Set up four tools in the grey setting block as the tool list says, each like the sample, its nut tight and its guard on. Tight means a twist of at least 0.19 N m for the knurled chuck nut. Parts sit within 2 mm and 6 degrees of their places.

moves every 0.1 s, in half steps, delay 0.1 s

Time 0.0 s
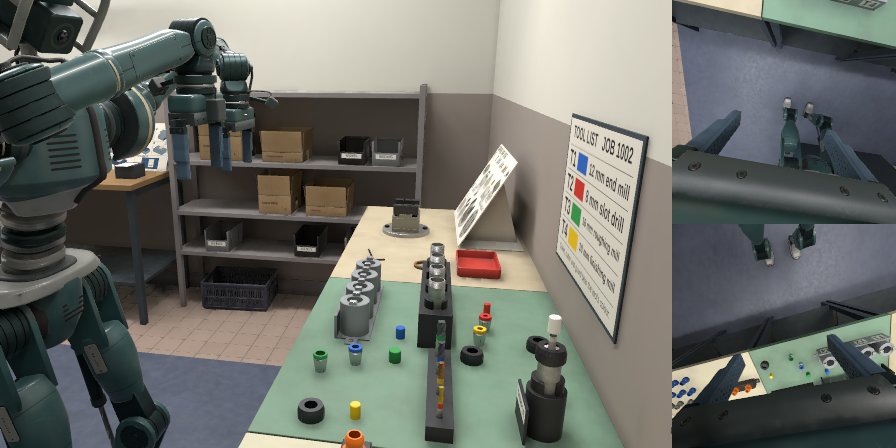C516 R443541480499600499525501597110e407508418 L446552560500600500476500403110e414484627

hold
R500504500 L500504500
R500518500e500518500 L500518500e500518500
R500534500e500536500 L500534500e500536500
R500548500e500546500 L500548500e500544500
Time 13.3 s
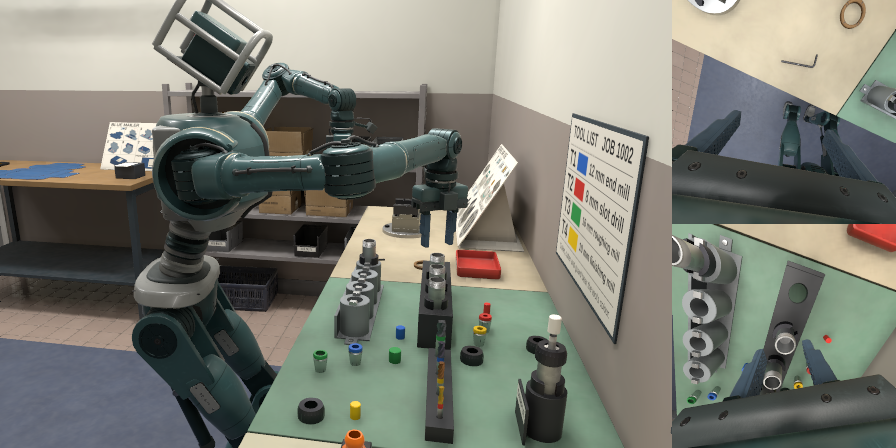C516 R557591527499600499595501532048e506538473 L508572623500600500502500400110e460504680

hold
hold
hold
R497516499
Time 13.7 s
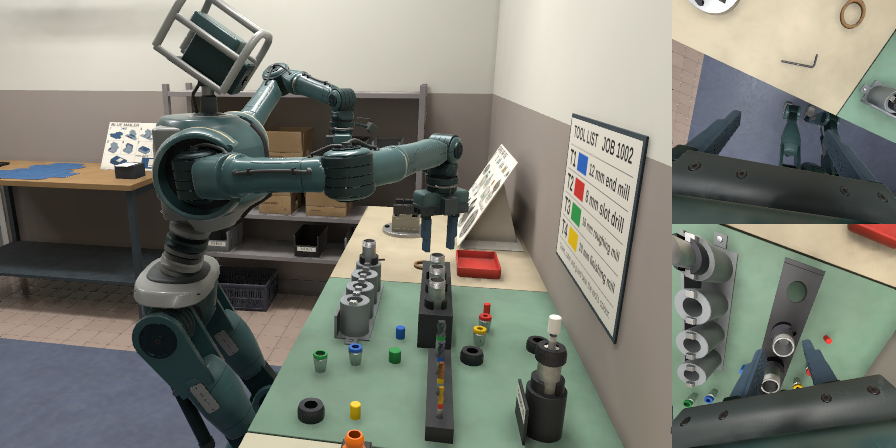C516 R558593527500600499595501532048e506539473 L508572623500600500502500400110e460504680

R497530499
R500540500
R503538501
R500528500
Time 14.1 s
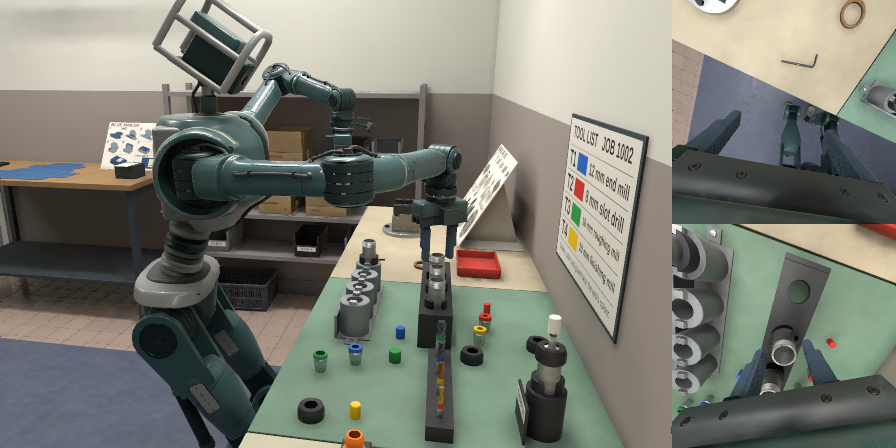C516 R558599527500600499595501532048e507542472 L508572623500600500502500400110e460504680

R500516500
R500508500
hold
hold
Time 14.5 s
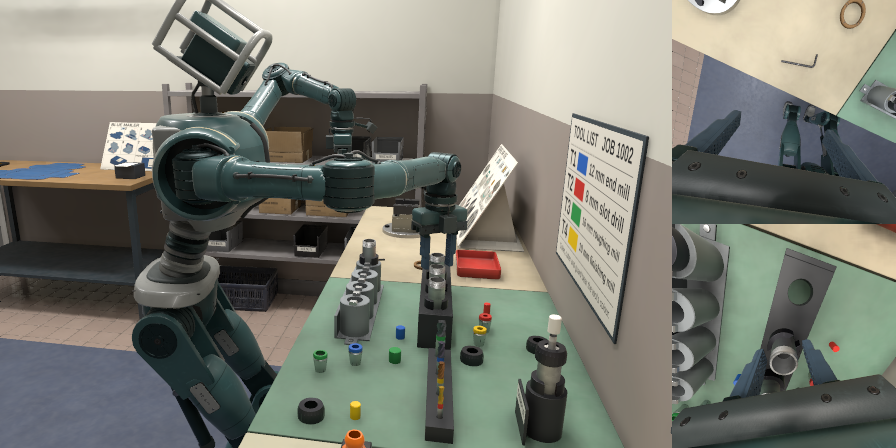C516 R558603527500600499595501532048e507544472 L508572623500600500502500400110e460504680

R500500500500500500460
R500500500500500500460
R500500500500500500460
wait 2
R500500500500500500460
R500500500500500500463
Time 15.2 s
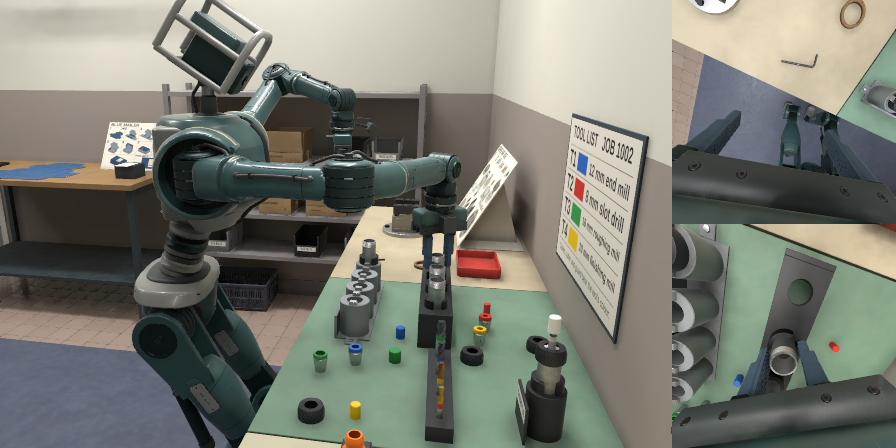C516 R558603527500600499595501532033e507544472 L508572623500600500502500400110e460504680

hold
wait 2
R500476500
R500448500
R500420500
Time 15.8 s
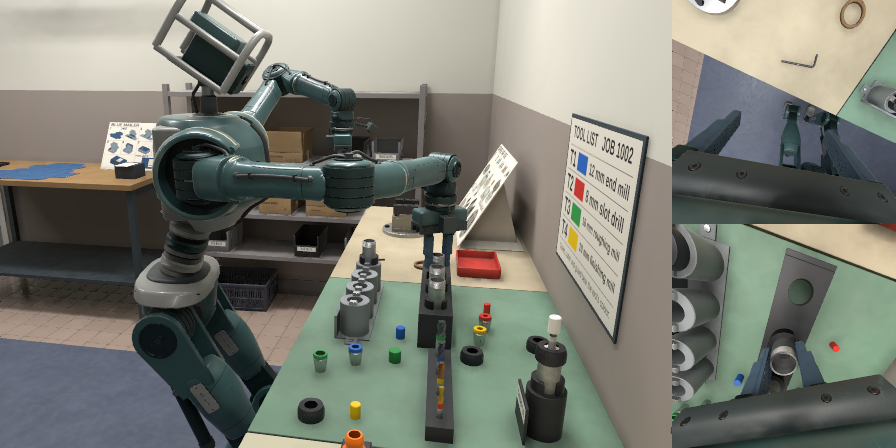C516 R557602527499600499595501532031e507544472 L508572623500600500502500400110e460504680

R497408502
R488418503500496500500
R477438504500488500500
R460456507500478500500
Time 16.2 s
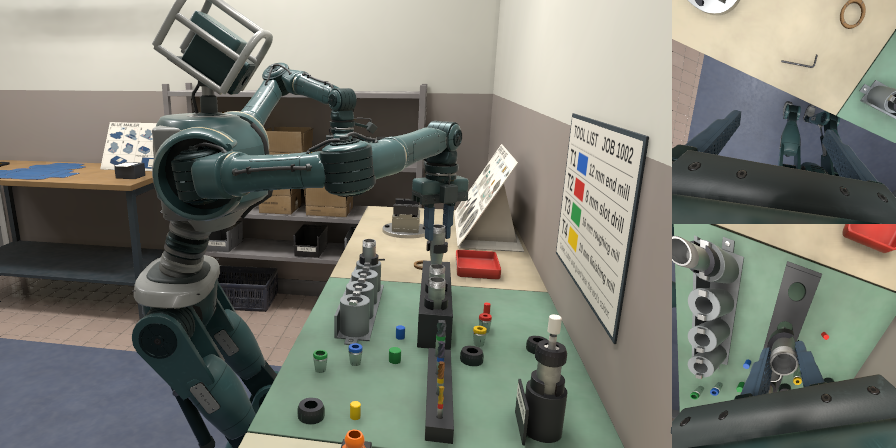C516 R557584527500600499594501533031e506536472 L508572623500600500502500400110e460504680

R442466511500470500500e484478477
R433476512500466500500
R429484514500466500500
R429488514500464500500
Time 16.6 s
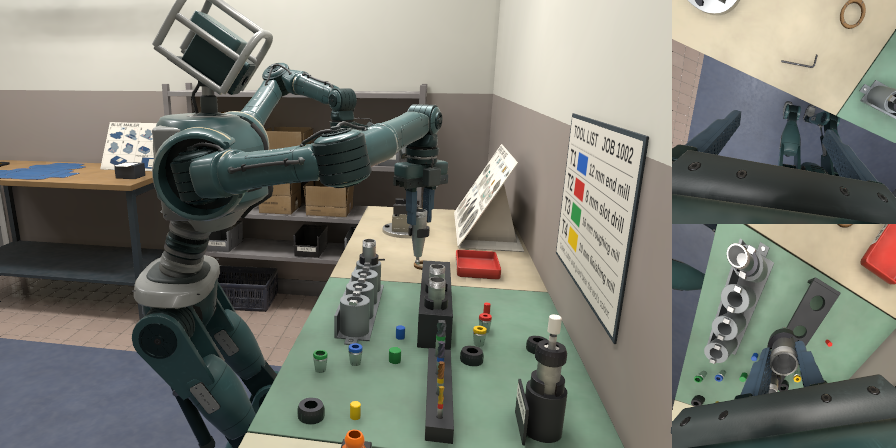C516 R545577529500600499585501552031e503532468 L508572623500600500502500400110e460504680

R431492513500464500500
R432496515500464500500
R432502515501466502500
R437512512501468502500
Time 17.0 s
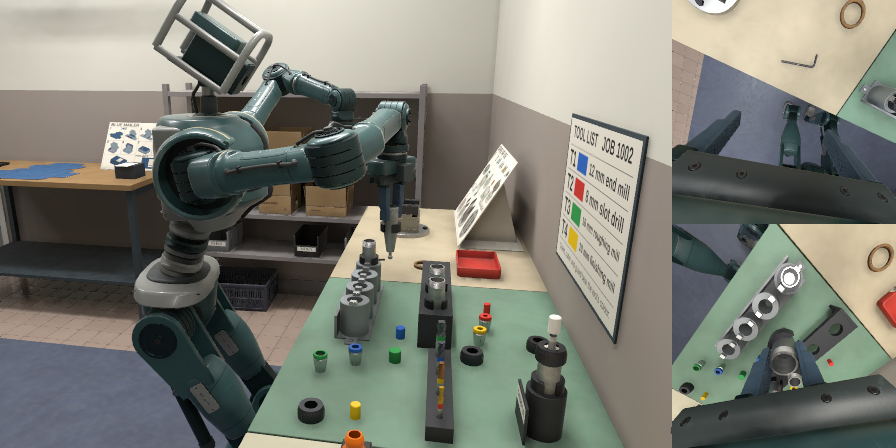C516 R530576532501600499568500573031e501532464 L508572623500600500502500400110e460504680

R448520510500474500500
R466526506498484501500
R483528503498492501500
R495518503500496500500
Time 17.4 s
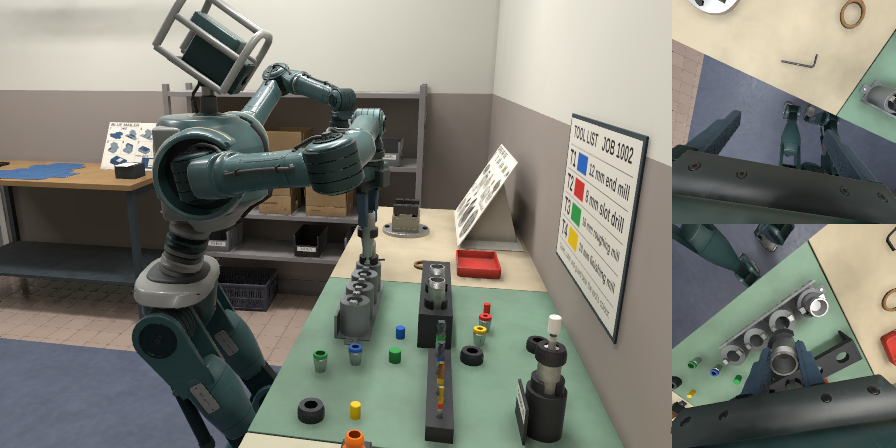C516 R519581535500600499553501585031e500534463 L508572623500600500502500400110e460504680

hold
hold
hold
R499514498500498500500
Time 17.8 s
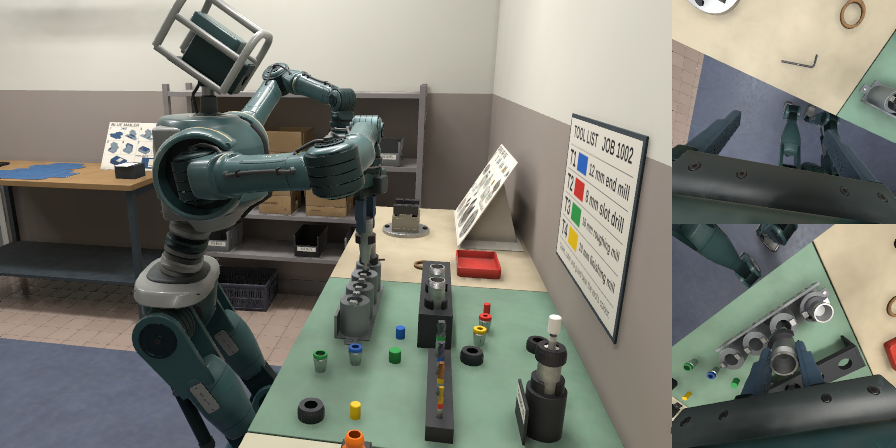C516 R519583535500600499552501586031e501536463 L508572623500600500502500400110e460504680

R497534499500494500500e500514496
R497550499e501518497
R500554500e502522499
R500552500e502524499
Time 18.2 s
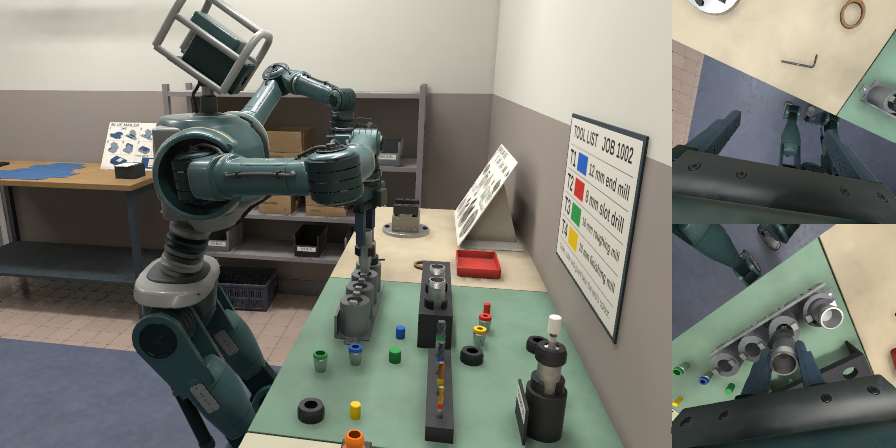C516 R518592535500600499549501587031e501538462 L508572623500600500502500400110e460504680

R500542500e501522497
R500528500e501512502
R500516500
R499508503
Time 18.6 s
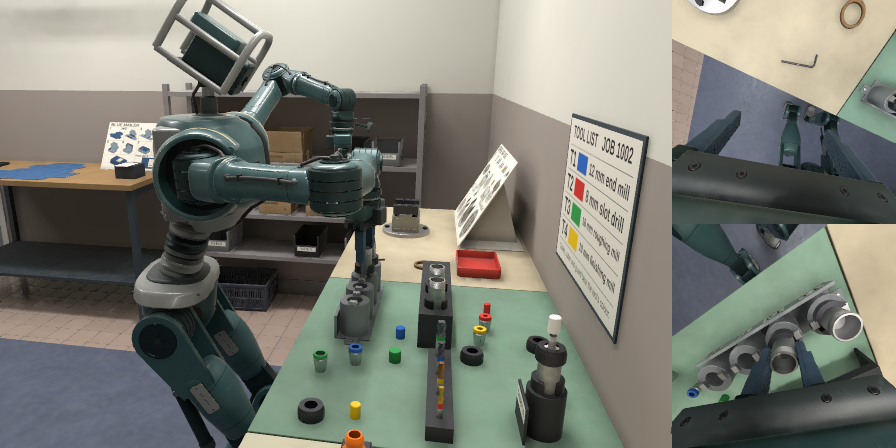C516 R518601535500600499549501587031e501543462 L508572623500600500502500400110e459505680

R501504502
R500500500
hold
hold
R500502500500500500514
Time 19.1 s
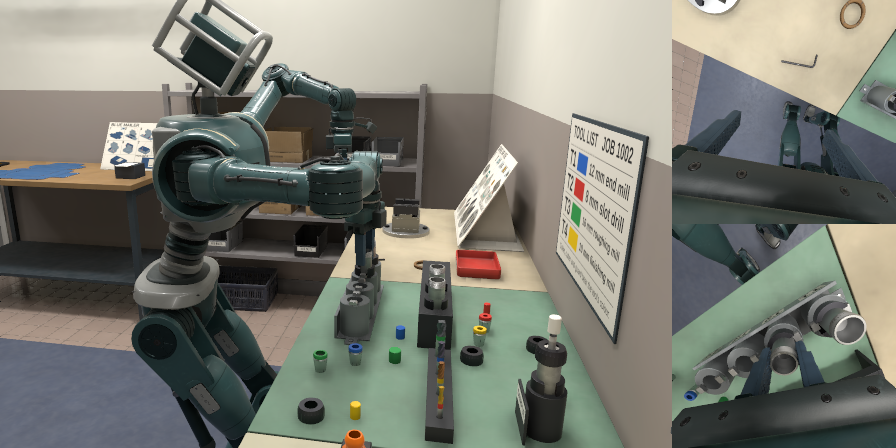C516 R518602535500600499549501587031e501544462 L508572623500600500502500400110e459505679

R500502500500500500511
hold
hold
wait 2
R499476498
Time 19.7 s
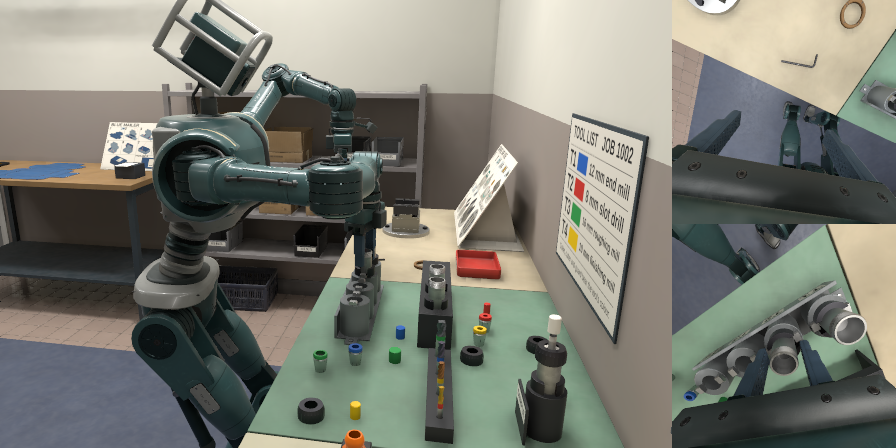C516 R518603535500600499549501587042e501544462 L508572623500600500502500400110e459505679

R499452498
R506444494500504500500
R518448487500508500507
R541456471501518502500
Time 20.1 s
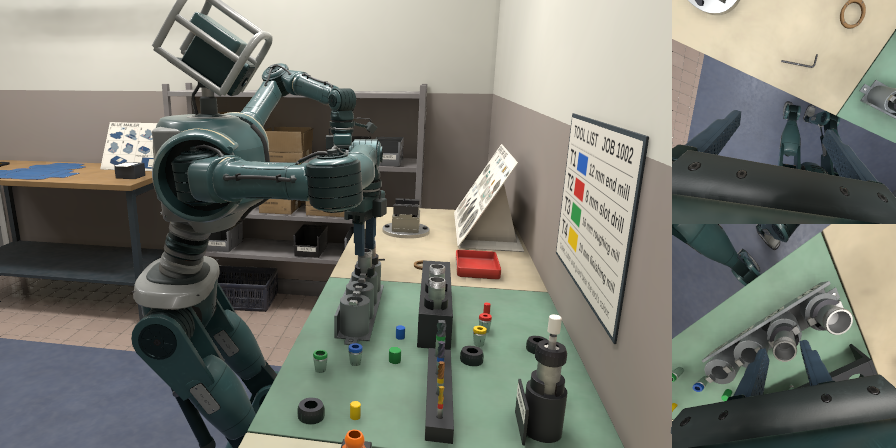C516 R519595534500600499550500586042e500540462 L508572623500600500502500400110e459505679

R564464455500528500500
R577476445500534500500
R581484440500536500500
R584492438500538500500
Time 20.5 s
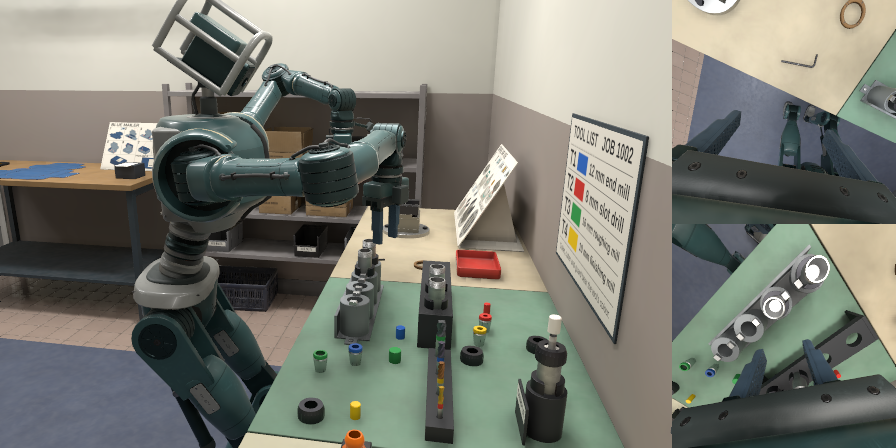C516 R531587526500600500566500575049e498538459 L508572623500600500502500400110e459505679

R583500439498536501500e500496500
R573514447497532499500e506500506
R563524458499528498500e507504508
R539532472499518498500e505514504
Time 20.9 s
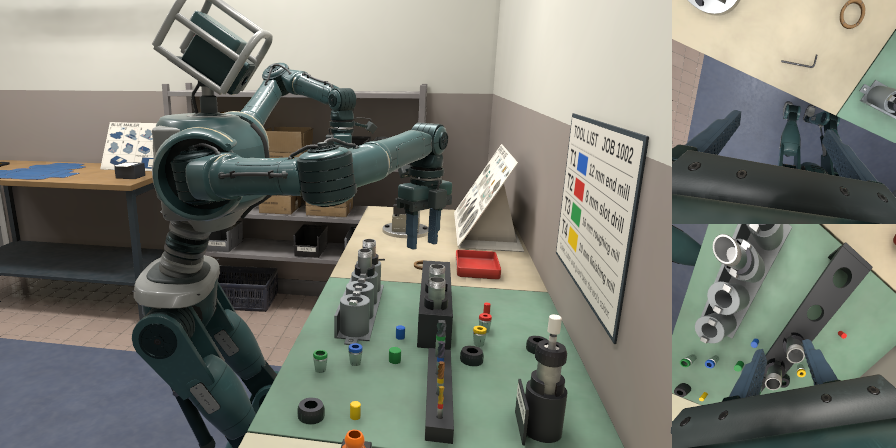C516 R548586513499600499583501555049e498538458 L508572623500600500502500400110e460504680

R518532487499508498500e503518501
R505520497e499506498
R502508499e500500500
hold
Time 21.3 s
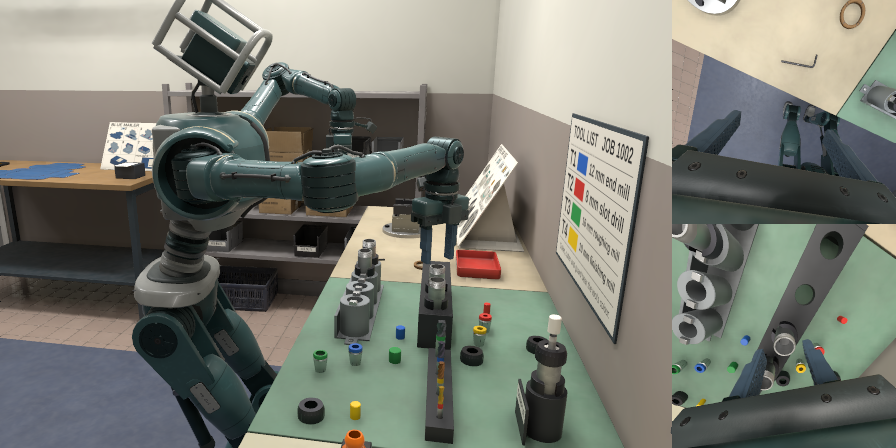C516 R554593509499600499588501548049e498540459 L508572623500600500502500400110e460504680

hold
R501516502
R501530502
R500538500
